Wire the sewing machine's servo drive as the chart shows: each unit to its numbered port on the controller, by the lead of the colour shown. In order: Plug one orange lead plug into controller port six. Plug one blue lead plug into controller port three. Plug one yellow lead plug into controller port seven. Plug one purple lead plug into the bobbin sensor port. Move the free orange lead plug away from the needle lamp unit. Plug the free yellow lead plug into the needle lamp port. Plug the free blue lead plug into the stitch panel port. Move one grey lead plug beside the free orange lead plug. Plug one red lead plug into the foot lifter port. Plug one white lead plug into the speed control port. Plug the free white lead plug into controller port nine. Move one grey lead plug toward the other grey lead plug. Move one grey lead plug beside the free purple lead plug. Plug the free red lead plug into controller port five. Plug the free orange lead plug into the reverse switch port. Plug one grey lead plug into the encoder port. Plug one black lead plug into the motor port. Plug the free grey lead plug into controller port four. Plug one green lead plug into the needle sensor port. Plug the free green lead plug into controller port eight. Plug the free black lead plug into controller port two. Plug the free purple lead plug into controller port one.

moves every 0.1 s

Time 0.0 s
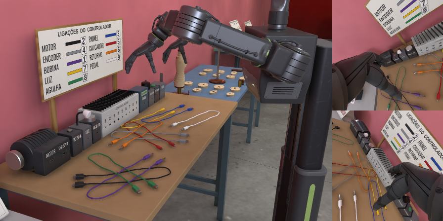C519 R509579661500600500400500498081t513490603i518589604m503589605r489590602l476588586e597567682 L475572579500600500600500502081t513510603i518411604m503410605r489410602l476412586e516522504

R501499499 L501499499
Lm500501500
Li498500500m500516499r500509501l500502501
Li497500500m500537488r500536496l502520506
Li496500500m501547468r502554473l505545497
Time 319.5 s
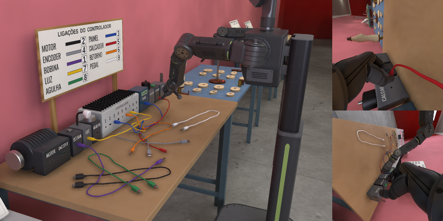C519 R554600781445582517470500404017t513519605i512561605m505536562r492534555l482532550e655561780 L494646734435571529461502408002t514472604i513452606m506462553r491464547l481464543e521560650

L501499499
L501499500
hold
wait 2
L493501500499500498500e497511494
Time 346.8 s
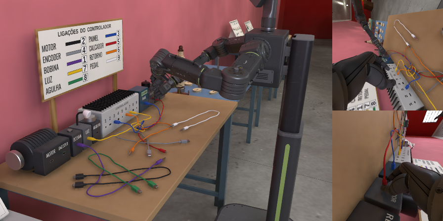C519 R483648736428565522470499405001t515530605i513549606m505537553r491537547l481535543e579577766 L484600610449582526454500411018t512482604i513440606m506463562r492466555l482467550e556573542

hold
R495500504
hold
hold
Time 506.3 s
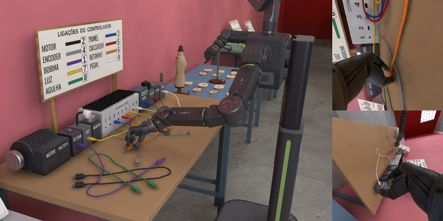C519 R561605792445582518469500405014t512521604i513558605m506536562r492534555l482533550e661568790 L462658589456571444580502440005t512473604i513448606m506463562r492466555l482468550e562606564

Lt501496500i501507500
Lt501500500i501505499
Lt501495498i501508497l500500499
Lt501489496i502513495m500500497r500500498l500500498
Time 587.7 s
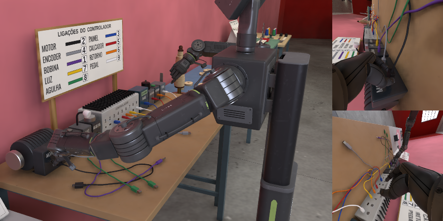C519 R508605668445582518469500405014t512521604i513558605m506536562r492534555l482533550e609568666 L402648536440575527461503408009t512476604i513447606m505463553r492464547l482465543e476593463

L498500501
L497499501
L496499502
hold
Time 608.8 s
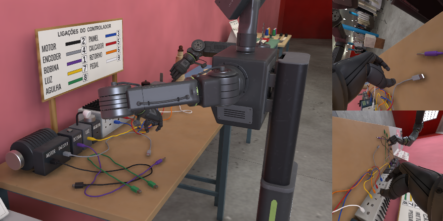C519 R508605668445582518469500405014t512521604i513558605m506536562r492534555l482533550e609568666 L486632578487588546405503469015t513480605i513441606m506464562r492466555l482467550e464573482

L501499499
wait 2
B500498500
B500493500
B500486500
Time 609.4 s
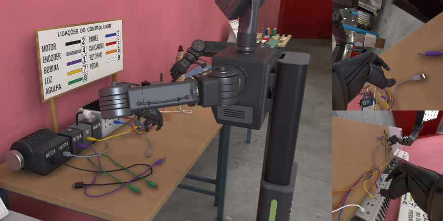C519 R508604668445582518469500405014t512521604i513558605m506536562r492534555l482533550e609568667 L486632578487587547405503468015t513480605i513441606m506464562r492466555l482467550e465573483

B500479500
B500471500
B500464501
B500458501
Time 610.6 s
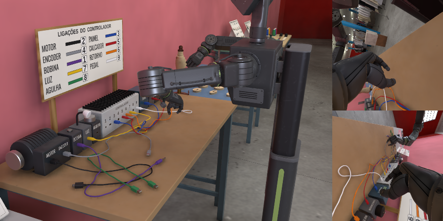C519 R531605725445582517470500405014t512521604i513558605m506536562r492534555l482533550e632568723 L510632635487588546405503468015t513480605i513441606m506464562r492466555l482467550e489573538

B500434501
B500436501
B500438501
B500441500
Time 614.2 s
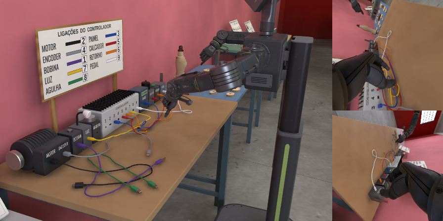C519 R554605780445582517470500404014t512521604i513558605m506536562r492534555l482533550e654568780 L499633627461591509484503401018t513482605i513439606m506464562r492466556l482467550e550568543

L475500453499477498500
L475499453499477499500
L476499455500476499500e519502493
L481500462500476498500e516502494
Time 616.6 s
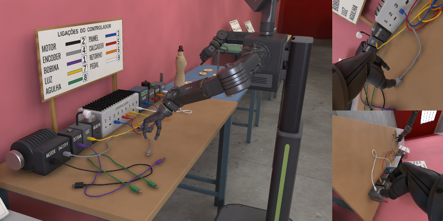C519 R554605780445582517470500405014t512521604i513558605m506536562r492534555l482533550e654568780 L484644585494597478599503485018t513482605i513439606m506464562r492466556l482467550e555569540

L500505494501495500500
hold
hold
L500500499
hold
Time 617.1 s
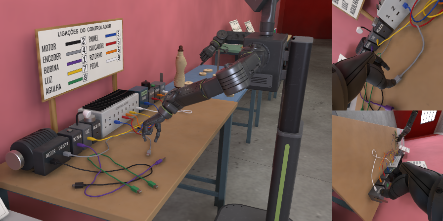C519 R554605780445582517470500405014t512521604i513558605m506536562r492534555l482533550e654568780 L483645584495597478599503489018t513482605i513439606m506464562r492466556l482467550e555569540

hold
hold
L500506496499499500500
L499513492
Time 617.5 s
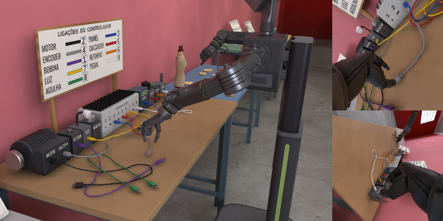C519 R554605780445582517470500405014t512521604i513558605m506536562r492534555l482533550e654568780 L483646583495597478599503490018t513482605i513439606m506464562r492466556l482467550e555569541

L499520489499498500500
L499523489
L499523490
L500521493
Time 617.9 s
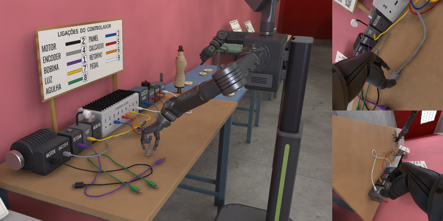C519 R554605780445582517470500405014t512521604i513558605m506536562r492534555l482533550e654568780 L482654580496597477600502491018t513482605i513439606m506464562r492466556l482467550e552569542

L500515495
hold
L501503499
hold
hold
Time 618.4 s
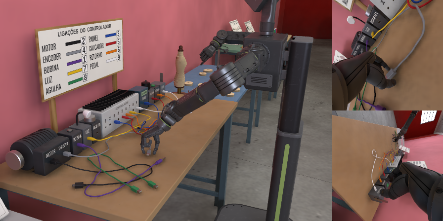C519 R554605780445582517470500405014t512521604i513558605m506536562r492534555l482533550e654568780 L482657579496597477600502491017t512482605i513439606m506464562r492466556l482467550e550570543

hold
Lt500496500i500503500
Lt500494500i500506500
hold
Lt501494500i500506500
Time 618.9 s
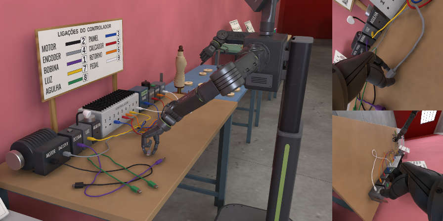C519 R554605780445582517470500405014t512521604i513558605m506536562r492534555l482533550e654568780 L483657579496597477600502491011t512477605i513444606m506464562r492466556l482467550e550570543

Lt500495500i500506500
Lt500495500i500506500
Lt500494500i500506500
Lt501496499i501504499
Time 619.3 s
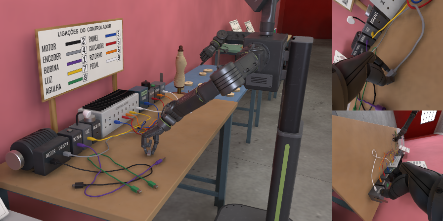C519 R554605780445582517470500405014t512521604i513558605m506536562r492534555l482533550e654568780 L483657579496597477600502491005t512474605i513449606m506464562r492466556l482467550e550570543

Lt502491497i502509497m500500499r500500499l500500499
Lt502486494i502514494m500500497r500500497l500500498
Lt502483494i502515494
Lt501488496i501510496m500500497l501500498
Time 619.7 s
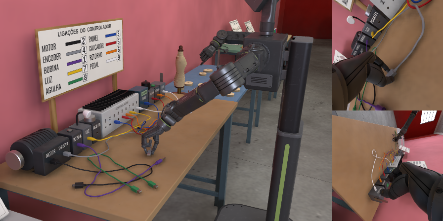C519 R554605780445582517470500405014t512521604i513558605m506536562r492534555l482533550e654568780 L482657579496597477600502491003t512473604i513451605m506464559r492466553l482467548e550570543

Lt501493498i501506498m500500497r500500498l501500498
Lr500500498
Lm500500497r500500498l500500498
Lr500500498l500500498
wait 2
L500499500497504501500
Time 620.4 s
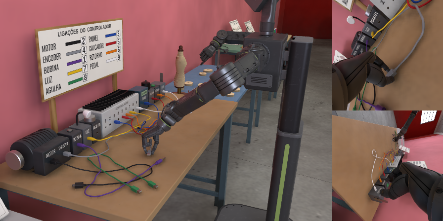C519 R554605780445582517470500405014t512521604i513558605m506536562r492534555l482533550e654568780 L482657579496597477600502491004t512473604i513450605m506464555r492466550l482467545e550570543

L500499500494509501500
L501499501491514502500t501492498i501508498m500499499r500499499l500499499
L501500501489517502500
L501500501488518503500
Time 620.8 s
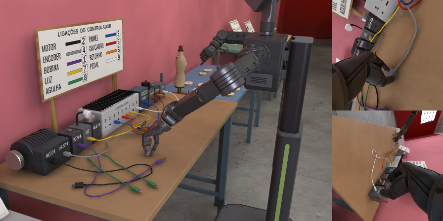C519 R554605780445582517470500405014t512521604i513558605m506536562r492534555l482533550e654568780 L482657579491595470598503478004t512473604i513450606m506463554r492466549l482466544e551570543

L501500501488519504500
L501500502488519505500
L501500501489519505500
L501500501489519506500
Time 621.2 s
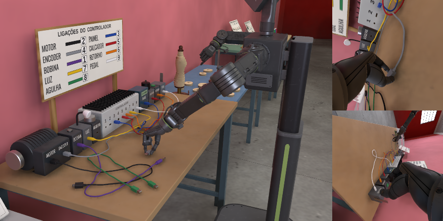C519 R554605780445582517470500405014t512521604i513558605m506536562r492534555l482533550e654568780 L482657579478589460590503457004t513473604i513450606m506463554r492465549l482466544e551570542

L502501500489519507500
L502502500489519507500
L502502500490519508500
L502501500491519508500
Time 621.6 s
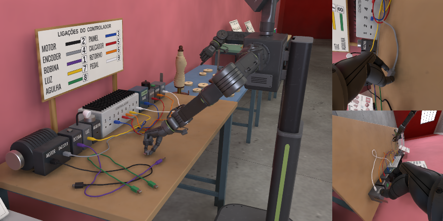C519 R554605780445582517470500405014t512521604i513558605m506536562r492534555l482533550e654568780 L481657579462581456579503438004t513473604i513450606m506463554r492465549l482466544e552571542

L502501499491518509500
L501501499492517508500
L501502499493515507500
L501501500496510505500t499494498i501507497r500499499
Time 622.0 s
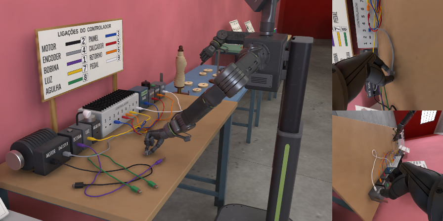C519 R554605780445582517470500405014t512521604i513558605m506536562r492534555l482533550e654568780 L481657579447573457565503424000t513470604i513452605m506463554r492465549l482466544e554571541

L501500500498506503500
hold
hold
hold
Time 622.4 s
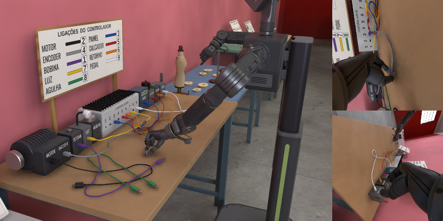C519 R554605780445582517470500405014t512521604i513558605m506536562r492534555l482533550e654568780 L481657579443571459561503421001t512471604i513452605m506463554r492465548l482466544e554571541

hold
hold
hold
Lt501493499
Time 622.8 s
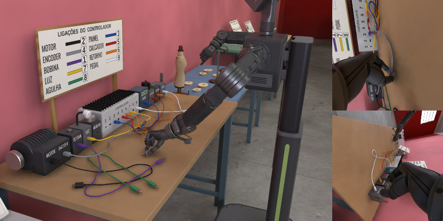C519 R554605780445582517470500405014t512521604i513558605m506536562r492534555l482533550e654568780 L481657579443571459561503421002t512472604i513452605m506463554r492465548l482466544e554571541

hold
hold
Li501507498
hold
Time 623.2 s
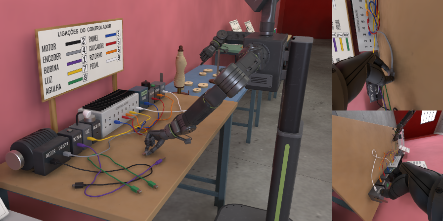C519 R554605780445582517470500405014t512521604i513558605m506536562r492534555l482533550e654568780 L481657579443571459561503421002t513472605i513452605m506463554r492465548l482466544e554571541

hold
hold
hold
hold
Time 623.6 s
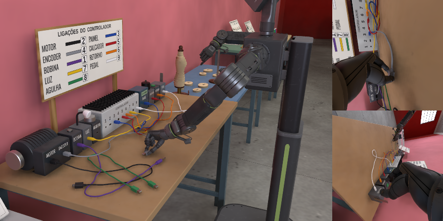C519 R554605780445582517470500405014t512521604i513558605m506536562r492534555l482533550e654568780 L481657579443571459561503421002t513472605i513451605m506463554r492465548l482466544e554571541

hold
hold
hold
hold
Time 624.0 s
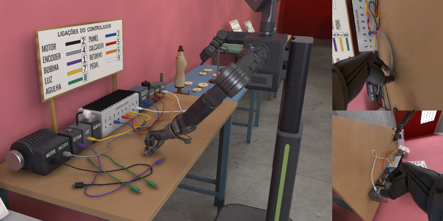C519 R554605780445582517470500405014t512521604i513558605m506536562r492534555l482533550e654568780 L481657579443571459561503421003t513472605i513451606m506463554r492465548l482466544e554571541

hold
L501496500t500490497i502510497
L501492500t500487495i502513495m500500499
L500484504500504501500t501486495i503514495l500499499
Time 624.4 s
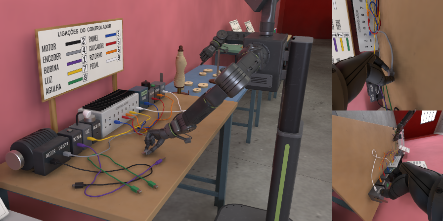C519 R554605780445582517470500405014t512521604i513558605m506536562r492534555l482533550e654568780 L481656579443571459561503421004t512473605i513450606m506462554r492465548l482466544e555570541

L499478509500508501500r499499499
L497472516500514500500i502514495
L496470523500518500500
L495474530500521500500
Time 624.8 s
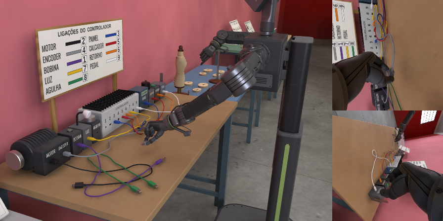C519 R554605780445582517470500405014t512521604i513558605m506536562r492534555l482533550e654568780 L480647585437571468548502412004t512472605i513450606m506463553r491464547l482465543e559569539

L494480536500523500500t502484494i503517493
L492486540500524500500t503481493i504520492
L491489542501524500500t503478492i504522490
L491492543501524500500t504476490i505524488
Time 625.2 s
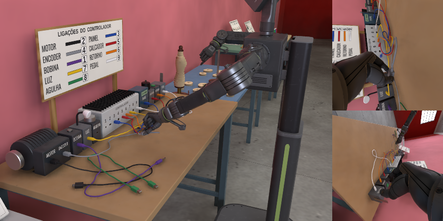C519 R554605780445582517470500405014t512521604i513558605m506536562r492534555l482533550e654568780 L477643599431571486523502403003t512472604i513451606m506463553r491464547l482465543e556569540

L492493542501523500500t504473488i505526486
L493493539501521500500t504472487i505527485
Re500501501 L494493534501518501500i505527486
L494493529500516501500t504479492i503520491m500499499r500500499
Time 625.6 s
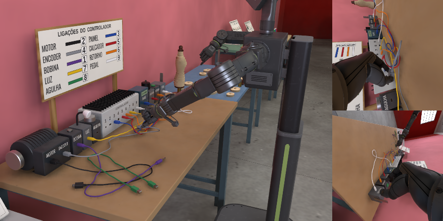C519 R554604780445582517470500404014t512521604i513558605m506536562r492534555l482533550e654567780 L474641611430571501502503400003t511472604i514451605m506463553r491464547l482465543e548568544

L493494526500514501500t504487496i502513495
L493494525500514501500
L494494527500515500500i501513495
L493494531500517500500t503486495
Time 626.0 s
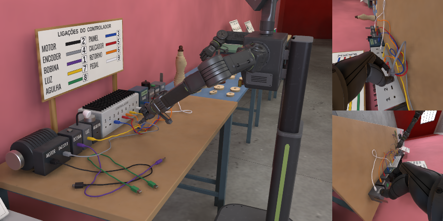C519 R554605780445582517470500405014t512521604i513558605m506536562r492534555l482533550e654568780 L471639622430570514483503402004t512473605i514451605m506462552r491464547l482465543e540565549

L491494537499520500500
L487498539500518500500
L482504539500514500500
L477510537500509500500e470513535
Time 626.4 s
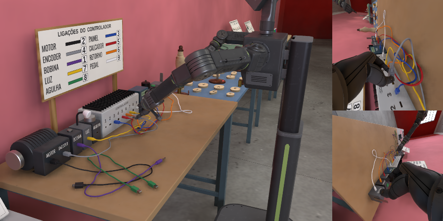C519 R554605780445582517470500405014t512521604i513558605m506536562r492534555l482533550e654568780 L466639634434570527464503407004t512473604i513451605m506462552r491464547l482465543e529562560

R501499499e500499501 L473515535t503483495i502515495e473521535
Re499498502 L475516529t504480493i503517493
L480512521t504478491i504520491
L488508513t504476490i505523489
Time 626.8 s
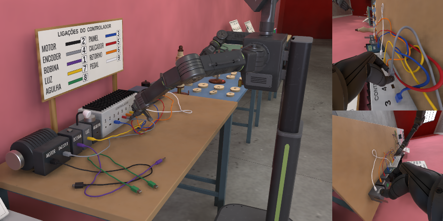C519 R554605780445582517470500405014t512521604i513558605m506536562r492534555l482533550e654568780 L459644643436571529461503408004t513472605i513451606m506462552r491464547l482465543e521568570

L493504506t504475489i505524488
L497502503t503483494i503516493
Lt502486496i502513495
hold
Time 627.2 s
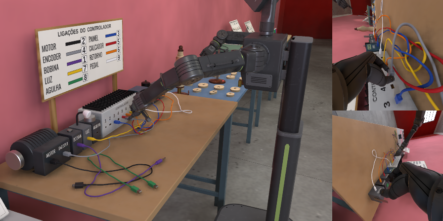C519 R554605780445582517470500405014t512521604i513558605m506536562r492534555l482533550e654568780 L457645645435571529462503408004t513473605i513450605m506462552r491464547l482465543e520569573

hold
hold
hold
hold
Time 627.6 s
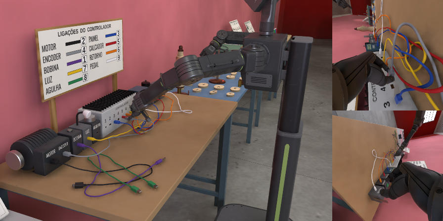C519 R554605780445582517470500405014t512521604i513558605m506536562r492534555l482533550e654568780 L457645645435570529462502408004t513473605i513450605m506462552r491464547l482465543e520570573

hold
hold
hold
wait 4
L493502501501501501500
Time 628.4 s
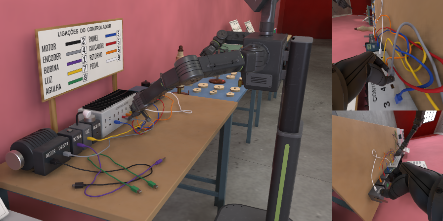C519 R554605780445582517470500405014t512521604i513558605m506536562r492534555l482533550e654568780 L457645645435570529462502408004t513473605i513450605m506462552r491464547l482465543e520570573

L486504502501501502500
L480506503501502503500
L480507503501502503500
L485504502
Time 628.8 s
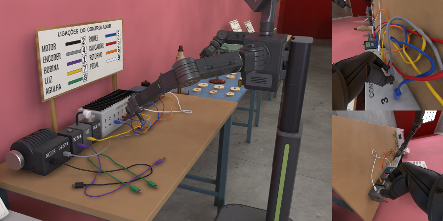C519 R554605780445582517470500405014t512521604i513558605m506536562r492534555l482533550e654568780 L451647647434568531460503409004t513473605i513450605m506462552r491464547l482465543e518573577

L492502501
L497500500501500501500
hold
hold
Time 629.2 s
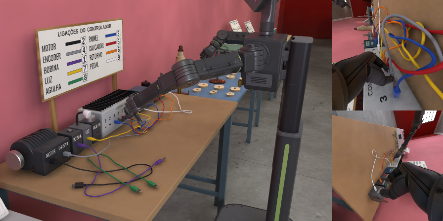C519 R554605780445582517470500405014t512521604i513558605m506536562r492534555l482533550e654568780 L449648647433568532459503409004t513473605i513450605m506462552r491464547l482465543e517575579

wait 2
L501499499
L501498499
L499497499
L498498500
